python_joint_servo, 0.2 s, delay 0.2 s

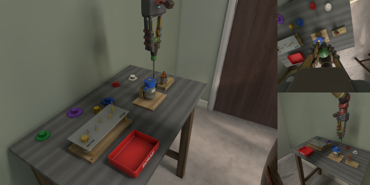R joints 32 29 23 69 1 60 1, 619 -361 263, 0 1 -100, -54 -84 -1, 32. Torso joints 260. Camera 440 419 550, 26 -80 -55, -96 -29 -3
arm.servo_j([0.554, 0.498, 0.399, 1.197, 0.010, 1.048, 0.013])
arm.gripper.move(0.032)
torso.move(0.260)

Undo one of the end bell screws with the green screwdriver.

arm.servo_j([0.554, 0.490, 0.404, 1.205, 0.007, 1.036, -0.932])
arm.gripper.move(0.000)
